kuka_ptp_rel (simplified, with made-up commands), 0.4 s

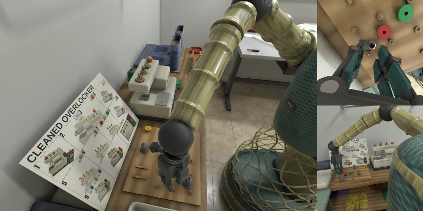R joints 124 -17 47 73 -34 -60 112, 719 322 55, -1 0 -100, -79 -62 0, 26. Torso joints 470. Base. Camera 750 582 617, 4 -75 -66, -100 -5 0

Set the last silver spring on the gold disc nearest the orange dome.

PTP_REL {A1 -1.97, A2 -0.01, A3 -0.07, A4 0.27, A5 -2.04, A6 1.21, A7 1.15}
